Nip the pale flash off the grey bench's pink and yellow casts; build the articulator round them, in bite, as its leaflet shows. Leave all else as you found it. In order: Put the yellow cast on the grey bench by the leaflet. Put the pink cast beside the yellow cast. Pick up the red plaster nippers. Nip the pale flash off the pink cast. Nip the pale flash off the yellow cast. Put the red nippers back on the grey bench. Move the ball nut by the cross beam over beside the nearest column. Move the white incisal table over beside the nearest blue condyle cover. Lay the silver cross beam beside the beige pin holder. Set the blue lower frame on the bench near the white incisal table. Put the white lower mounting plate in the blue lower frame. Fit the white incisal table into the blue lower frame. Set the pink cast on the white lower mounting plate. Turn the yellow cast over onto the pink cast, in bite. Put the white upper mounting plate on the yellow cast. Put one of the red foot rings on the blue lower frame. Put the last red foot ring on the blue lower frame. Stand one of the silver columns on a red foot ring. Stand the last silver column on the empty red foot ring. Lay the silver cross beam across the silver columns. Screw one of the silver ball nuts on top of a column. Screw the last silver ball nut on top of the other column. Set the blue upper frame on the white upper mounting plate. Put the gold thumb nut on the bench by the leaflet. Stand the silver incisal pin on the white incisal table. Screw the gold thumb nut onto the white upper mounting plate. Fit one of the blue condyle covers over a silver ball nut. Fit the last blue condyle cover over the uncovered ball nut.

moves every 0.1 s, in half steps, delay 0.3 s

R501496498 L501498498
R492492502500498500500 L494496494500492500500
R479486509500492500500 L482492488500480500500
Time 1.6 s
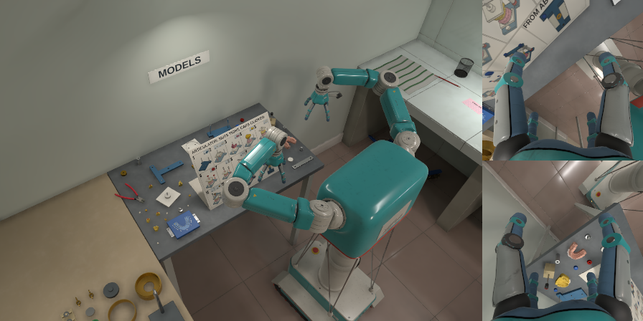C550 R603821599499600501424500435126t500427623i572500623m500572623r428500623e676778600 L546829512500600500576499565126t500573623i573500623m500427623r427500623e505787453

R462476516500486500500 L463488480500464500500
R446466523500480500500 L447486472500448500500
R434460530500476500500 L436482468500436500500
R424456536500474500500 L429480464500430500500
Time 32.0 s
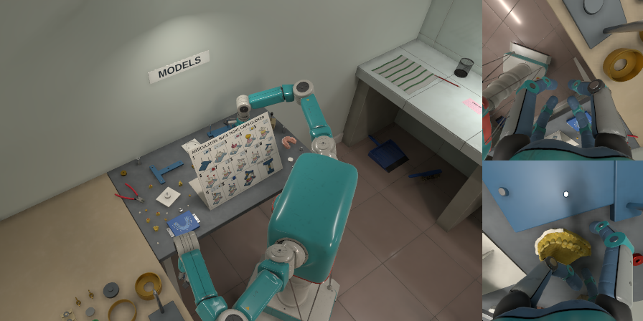C550 R514863597500600500557500582019t500523585i558500623m500556623r442500623e584788595 L468826394500600500425500433026t500520623i520500623m500480623r480500623e502777330

Ri492500500r509500500
Rt500500501i487500501r513500501
Ri487500501r513500501
Rt500501501i487500500r512500500
Rt500501502i488500500r512500500
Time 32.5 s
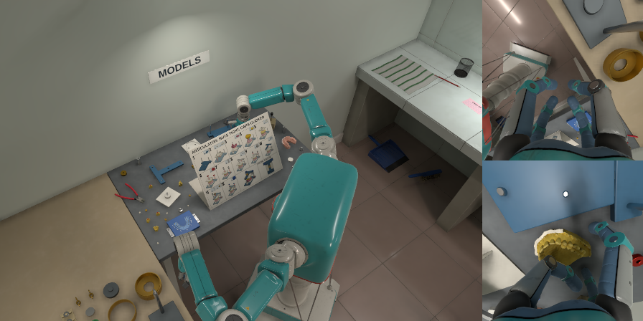C550 R514863597500600500557500582020t500523582i554500623m500556623r446500623e584789595 L468826394500600500425500433026t500520623i520500623m500480623r480500623e502777330

Rt500500501i489500500r511500500
Rt500500499i490500500r510500500
Rt500499498i488500499r512500499
Ri488500498
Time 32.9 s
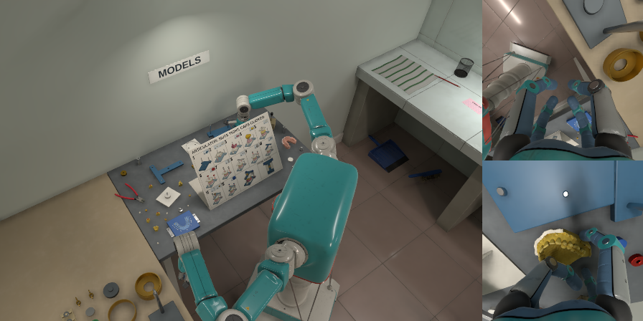C550 R514863597500600500557500582019t500523585i541500624m500556623r459500624e584789595 L468826394500600500425500433026t500520623i520500623m500480623r480500623e502777330

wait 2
R501480498i489500498e499484497
R501458498e504480497
R501432498e511474497
R503416499
R502400501
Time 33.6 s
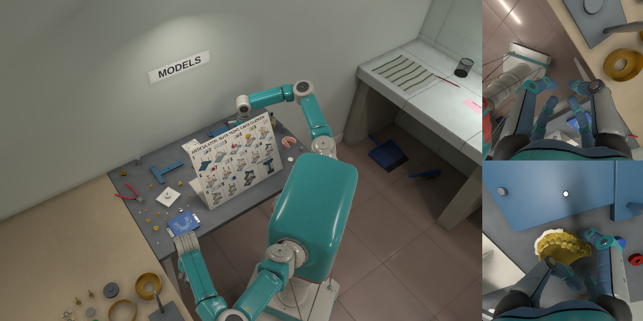C550 R514862597500600500557500582020t500522583i540500624m500556623r459500625e584787595 L468826394500600500425500433026t500520623i520500623m500480623r480500623e502777330

R498392499
R489390499
R479392498498498499500
R473396488498492499500
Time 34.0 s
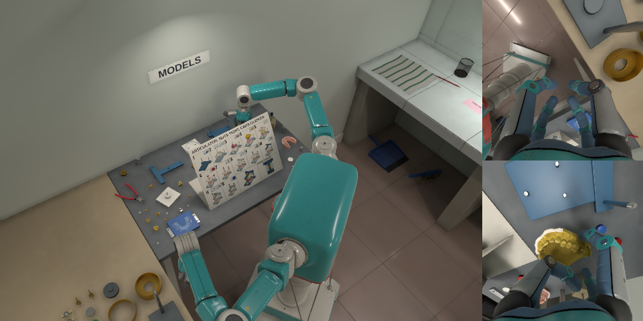C550 R514845597500600500557500582020t500522583i540500624m500556623r459500625e586781594 L468826394500600500425500433026t500520623i520500623m500480623r480500623e502777330

R471402478500484500500e465466481
R476418473500466500500e467468480
R481434472500452500500
R482446470499446502500
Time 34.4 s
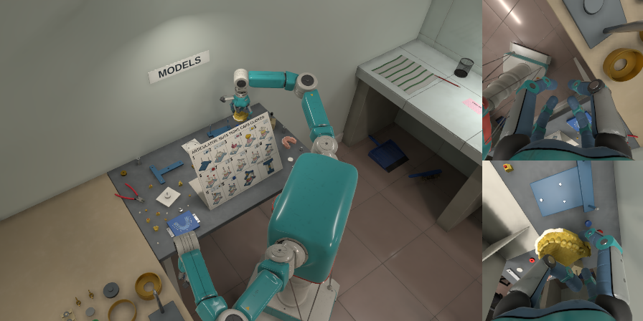C550 R510822596500600500555500583020t500522583i540500624m500556623r459500625e582775592 L468826394500600500425500433026t500520623i520500623m500480623r480500623e502777330

R481450467499444502500
R482452461500444500500
R483454457500444500500
R483458457499444502500
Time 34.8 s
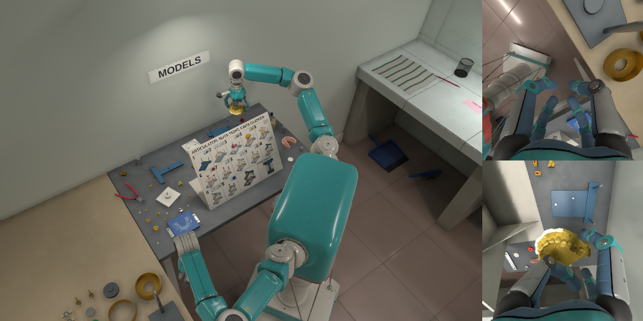C550 R505807590500600500526500597020t500522583i540500624m500556623r459500625e576770588 L468826394500600500425500433026t500520623i520500623m500480623r480500623e502777330

R483462455500446500500
R484464450500446500500
R483466448500444500500e479474475
R483470448499444502500e482470474
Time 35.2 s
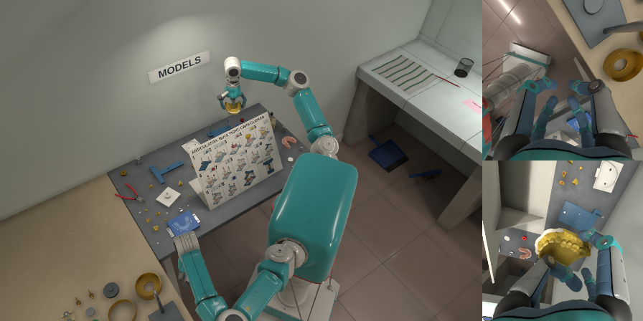C550 R501798581500600500484500599020t500522583i540500624m500556623r459500625e570767584 L468826394500600500425500433026t500520623i520500623m500480623r480500623e502777330

R484472446499444502500e481478476
R485476444498444499500e482480474
R486478442500446500500e480478473
R487482441499446502500e478486477
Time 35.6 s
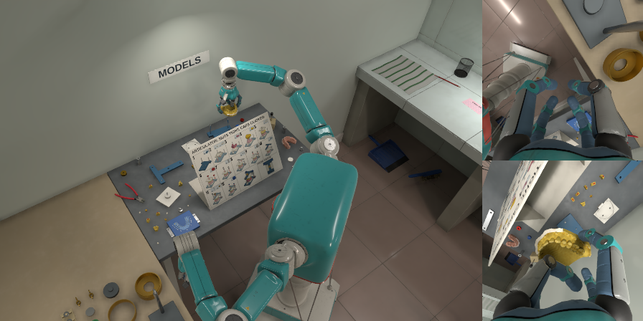C550 R497791570500600500445500584020t500522583i540500624m500556623r459500625e565762579 L468826394500600500425500433026t500520623i520500623m500480623r480500623e502777330

R488486441500444500500e476494478
R488486441500444500500e478488474
R488488439499444502500e481480472
R488492439499446502500
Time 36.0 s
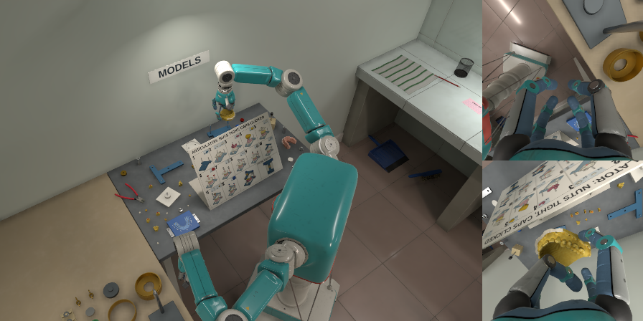C550 R493787558500600500416500554020t500522583i540500624m500556623r459500625e560758574 L468826394500600500425500433026t500520623i520500623m500480623r480500623e502777330

R489494440500446500500
R488498441498444499500
R489500440498444499500
R492502439500446500500
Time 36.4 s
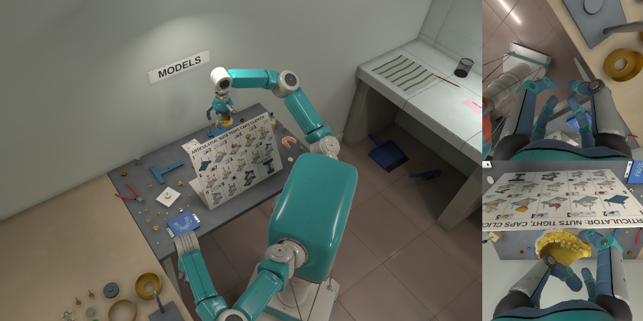C550 R491786545500600500401500515020t500522583i540500624m500556623r459500625e556755568 L468826394500600500425500433026t500520623i520500623m500480623r480500623e502777330

R494504440499446502500e477500476
R494506440499444502500e478500474
R494508440500444500500e476504473
R494512440500446500500
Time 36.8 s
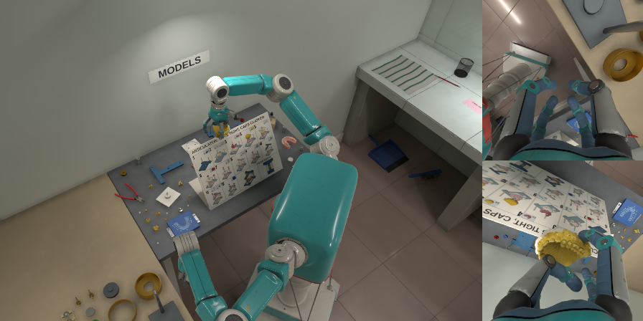C550 R488786532500600500404500473020t500522583i540500624m500556623r459500625e549756563 L468826394500600500425500433026t500520623i520500623m500480623r480500623e502777330

R493516442499446502500
R495520443499444502500
R496520444500444500500
R498522444500446500500
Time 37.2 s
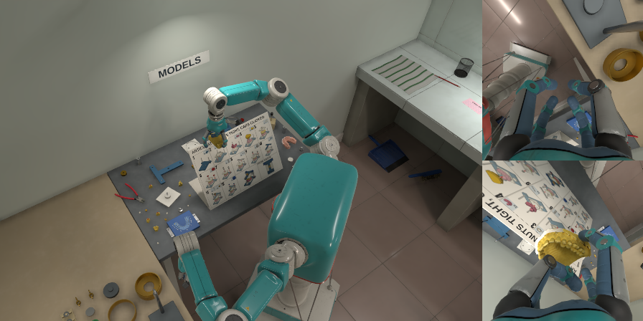C550 R486789519500600500423500436020t500522583i540500624m500556623r459500625e544757557 L468826394500600500425500433026t500520623i520500623m500480623r480500623e502777330

R498524449500450500500e480512478
R501514469498468499500
R501502489
hold
